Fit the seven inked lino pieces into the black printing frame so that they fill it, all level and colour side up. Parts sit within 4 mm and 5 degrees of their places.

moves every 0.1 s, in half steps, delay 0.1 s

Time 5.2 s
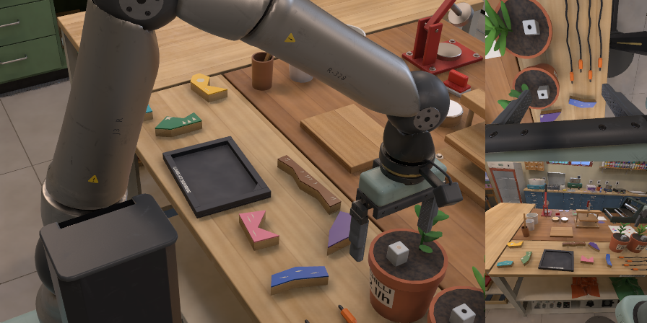C538 R562675423500600500412500452110e483573411

hold
B505500500
B518500500
B533500500
B540500500
B535500500
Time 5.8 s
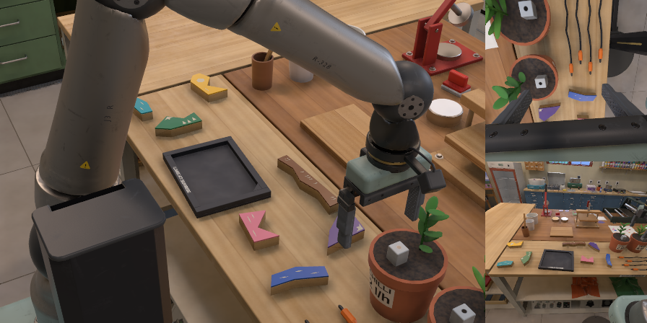C538 R557675432500600500412500452110e480573418

B521500500
hold
hold
hold
hold
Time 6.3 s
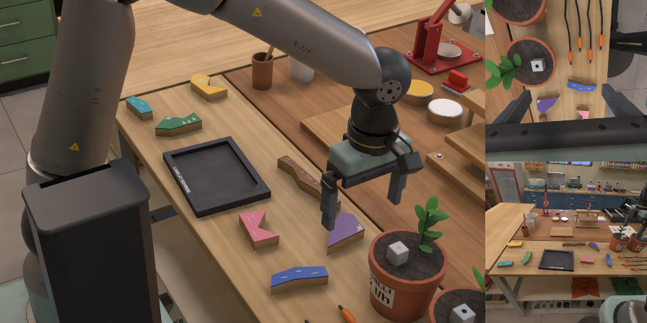C538 R553675439500600500412500452110e475573427

hold
hold
R498500514500500500460
R494500532500500500460
R489500559500498500460
R484500583500496500500
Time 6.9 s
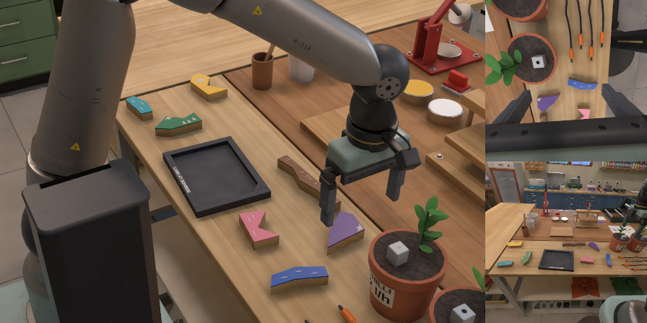C538 R553675442500600500412500452110e475573427

R482504601500496500500
R480512610500496500500
R480528612500496500460
R480546610502498500479
R482564611502498500500
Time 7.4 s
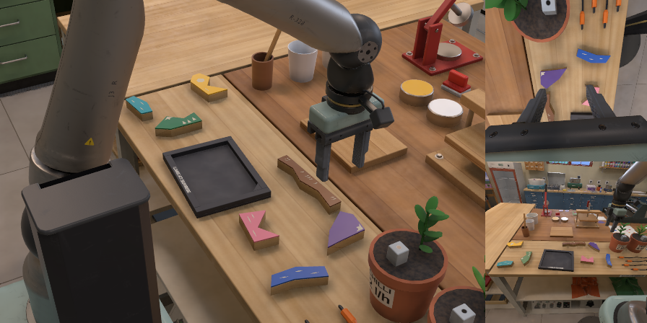C538 R548678470500600499414500449061e478574435

R482576611500496500500
R480582610500496500500
R478580610502496500500
R481574604502496500500
R485564593
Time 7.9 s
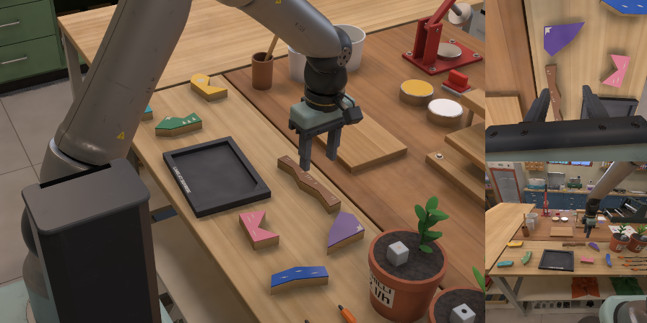C538 R543699501499600500416499446050e490584454

R488544565502498498500e519534541
R493526537
R498510516
R499502506500500500500
hold
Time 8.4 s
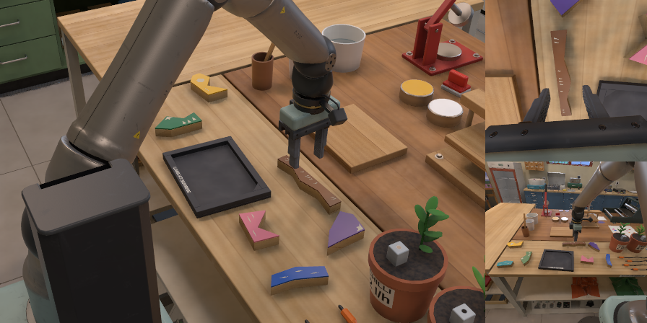C538 R540710517500600500417500445050e495593464

hold
hold
R500500500
R502514500
R504540502
R504554502
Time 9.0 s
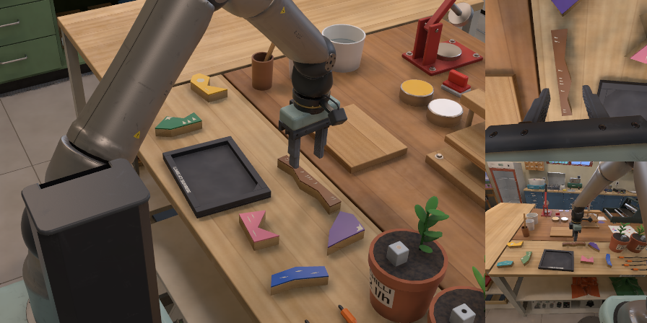C538 R540711517500600500417500445050e495593465

R502554502
R500542500
R502524500
R500512500
hold
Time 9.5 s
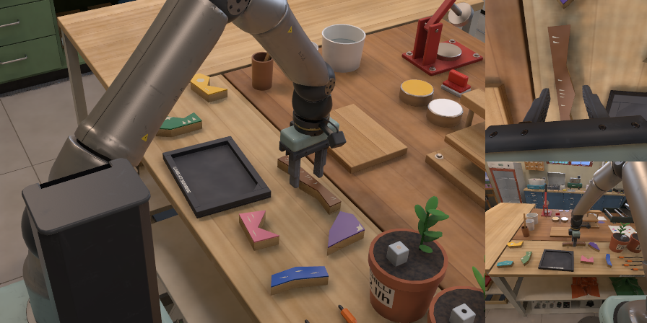C538 R541723517500600500417500445050e499600469

hold
R500498500500500500460
R500500500500500500460
R500500500500500500460
R500500500500500500490
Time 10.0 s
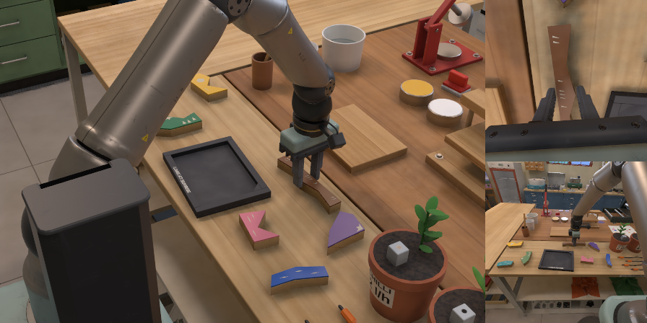C538 R541723517500600500417500445027e500600470

R500500500500500500490
R500500500500500500490
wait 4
R500486500
R500468500
R498448500500502500500
R494436499500508500500
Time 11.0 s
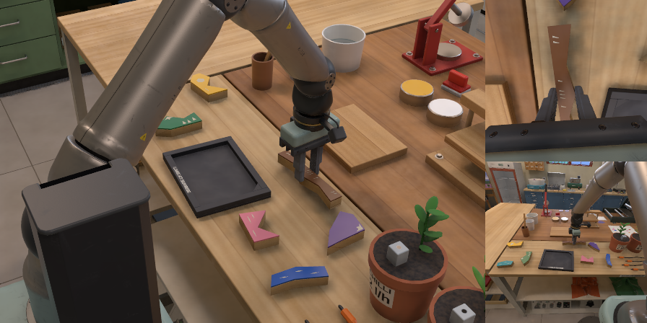C538 R541718517500600500417500445027e498598468

R484446500500526500500
R474468501500544500500
R462488501500564500500
R451498502500578502500
R447498502498584502500
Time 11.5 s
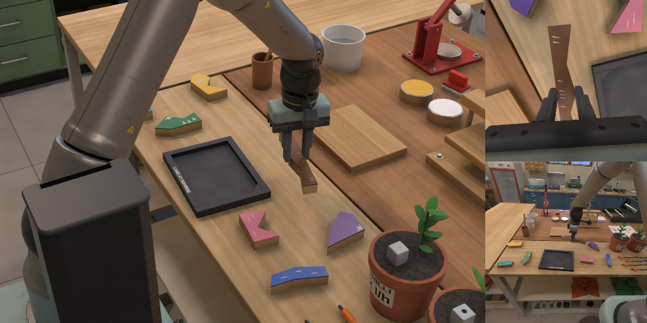C538 R534709518500600501401500484027e489591466

R449500502498586500500
R447500502500586500500
R447500502500586500500
R447500502500588500500
R447500504500588500500
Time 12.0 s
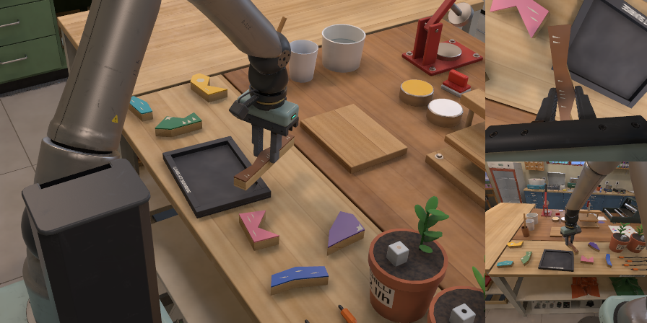C538 R519709518500600500422500562027e476587471

R447498502500586502500
R447500502500586502500
R447500502500586500500
R447500502500588500500
R447500502500588500500
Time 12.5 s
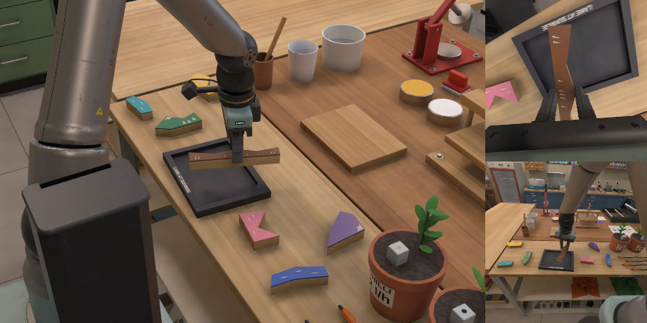C538 R504709519500600500495500600027e462585473

R449498502498586500500
R447498502500586500500
R447500502500586500500
R451500502500582500500
R457500503500572500500
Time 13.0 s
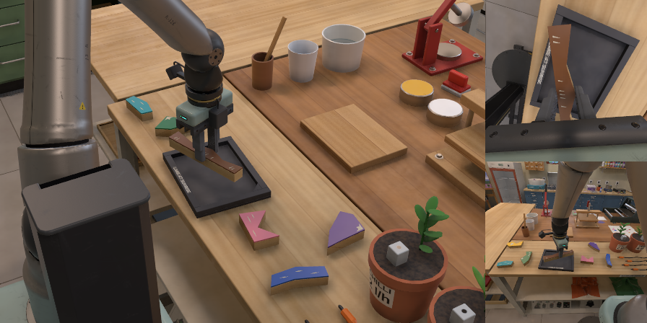C538 R490708520500600500571500570027e448585474

R470500500500552500500
R482500500500532500500
R492500499500516502500
R496500500
hold
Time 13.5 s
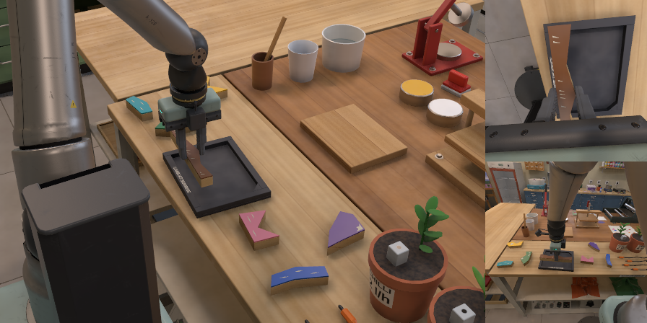C538 R484708520500600500591500541027e440585474

hold
R500514500502500500500
R500528500504500500500
R502536500506500501500
R500536500506500503500
R500528500504500502500
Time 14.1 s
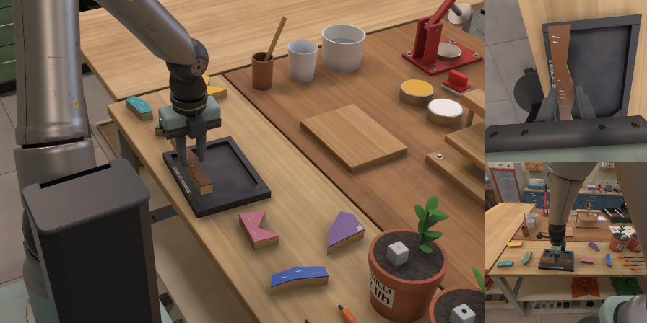C538 R484714520499600503591500541027e442587476

R500518500
R500508498
R500504498
R502502496
R502504496
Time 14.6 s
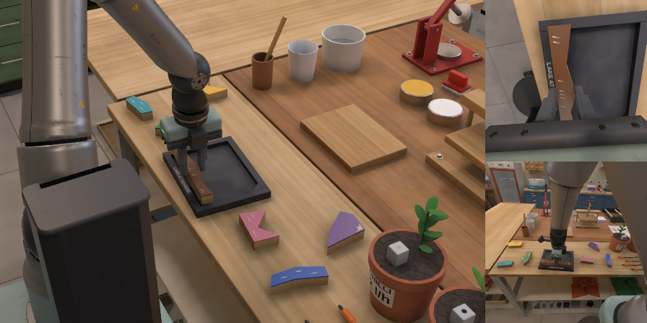C538 R484719520498600504591500541027e444588479

R500504498498500498500
R500506500494500497500
R498508500492500497500
R498510500494500497500
R496508500
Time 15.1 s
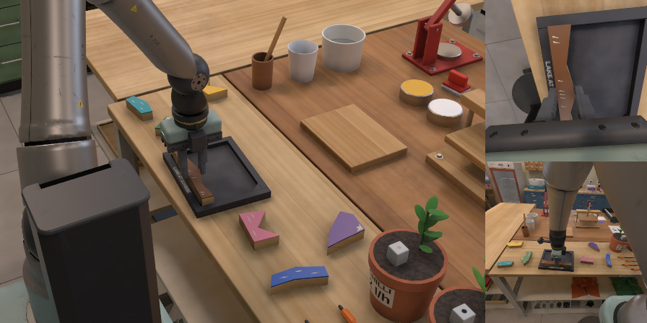C538 R484720519500600501591500541027e443590481

R496504500
R498502500
hold
hold
hold
R500500500500500500510
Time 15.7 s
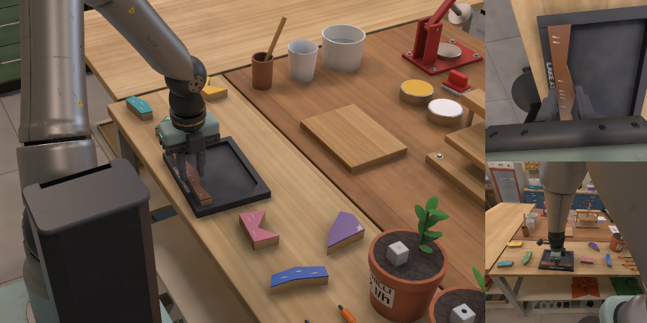C538 R483722519500600500591500541027e442591482

R500500500500500500508
hold
hold
hold
hold
R500486500
